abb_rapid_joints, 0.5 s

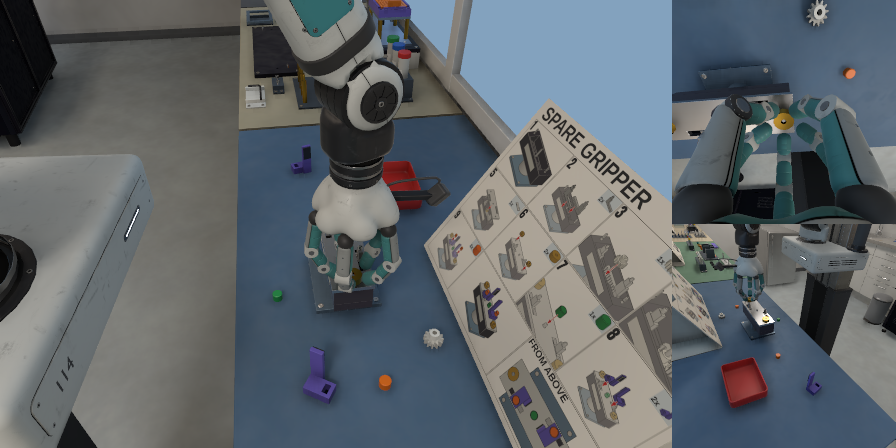R joints -26 20 131 0 29 170, 410 174 108, 0 0 -100, -81 -59 0, 29, tips 0 -22 146, 22 -7 146, 14 19 146, -13 18 146, -21 -7 146. Torso joints 760. Camera 364 -261 548, 4 77 -64, 100 -6 0
MoveAbsJ [-26.1,20.3,130.8,0.3,28.8,169.5], vmax, fine, tool0;
g_MoveTo 29.0;
Set_thumb [0.0,-22.5,146.2];
Set_index [21.8,-7.2,145.7];
Set_middle [13.6,18.6,145.7];
Set_ring [-12.8,17.8,145.9];
Set_little [-21.2,-7.0,145.7];
Set_torso [760.2];

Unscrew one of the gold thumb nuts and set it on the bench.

MoveAbsJ [-26.1,21.7,130.6,0.3,27.5,170.1], vmax, fine, tool0;
g_MoveTo 30.6;
Set_thumb [0.0,-23.2,147.0];
Set_index [22.6,-7.2,146.5];
Set_middle [13.4,19.4,146.5];
Set_ring [-13.7,18.6,146.8];
Set_little [-22.1,-6.9,146.6];
